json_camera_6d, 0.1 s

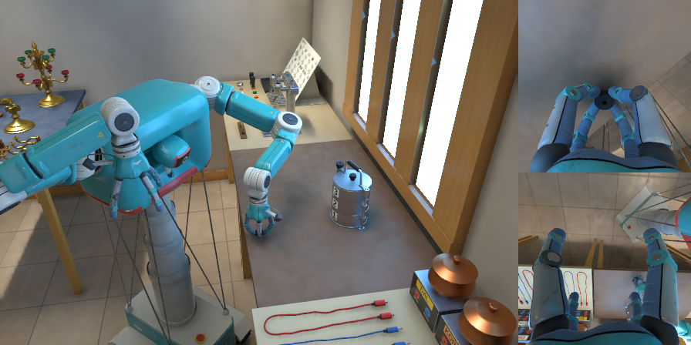R -291 60 1034, 3 84 54, 56 -46 69, 126, tips 0 -73 123, 72 0 123, 0 72 123, -72 0 123. L 1 201 1464, 3 84 54, 3 54 -84, 21, tips 0 17 122, 17 0 122, 0 -18 123, -18 0 122. Base. Camera 1761, -3 -84 -54
{"right": {"position": [-0.291, 0.060, 1.034], "rotation": [-0.827, -0.285, 0.485, 0.562, -0.462, 0.686], "gripper": 0.126, "thumb": [0.000, -0.073, 0.123], "index": [0.072, 0.000, 0.123], "middle": [0.000, 0.072, 0.123], "ring": [-0.072, 0.000, 0.123]}, "left": {"position": [0.001, 0.201, 1.464], "rotation": [0.999, -0.044, 0.011, 0.033, 0.539, -0.842], "gripper": 0.021, "thumb": [0.000, 0.017, 0.122], "index": [0.017, 0.000, 0.122], "middle": [0.000, -0.018, 0.123], "ring": [-0.018, 0.000, 0.122]}, "base": [0.000, 0.000, 0.000]}

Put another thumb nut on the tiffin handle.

{"right": {"position": [-0.291, 0.060, 1.034], "rotation": [-0.827, -0.285, 0.485, 0.562, -0.462, 0.686], "gripper": 0.126, "thumb": [0.000, -0.073, 0.123], "index": [0.072, 0.000, 0.123], "middle": [0.000, 0.072, 0.123], "ring": [-0.072, 0.000, 0.123]}, "left": {"position": [0.010, 0.179, 1.450], "rotation": [0.989, -0.104, 0.106, 0.146, 0.531, -0.835], "gripper": 0.006, "thumb": [0.000, 0.010, 0.119], "index": [0.008, 0.000, 0.118], "middle": [0.000, -0.006, 0.117], "ring": [-0.008, 0.000, 0.119]}, "base": [0.000, 0.000, 0.000]}
